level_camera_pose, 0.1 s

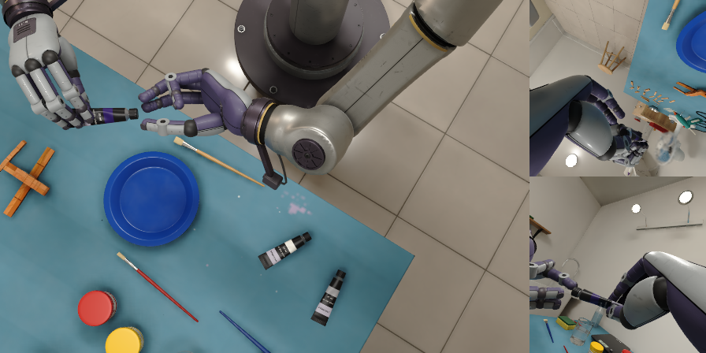R -256 690 206, 40 50 -77, 9 -86 -51, 2, tips 17 38 137, 23 57 137, 5 57 137, -12 55 132. L -164 708 214, -99 -7 -16, 17 -52 -84, 30, tips 17 -28 137, 25 -74 138, 6 -75 138, -11 -30 88. Camera 1683, 0 99 17, 100 0 0
R436672302540550423509414449002t500500500i500500500m500500500r500500500 L459677303401493484517448416030t500500500i500500500m500500500r500500500

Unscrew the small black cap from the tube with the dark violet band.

R436672302540550423509414449000t503526489i499484493m500497499r501497498 L459677303402494484514417446030
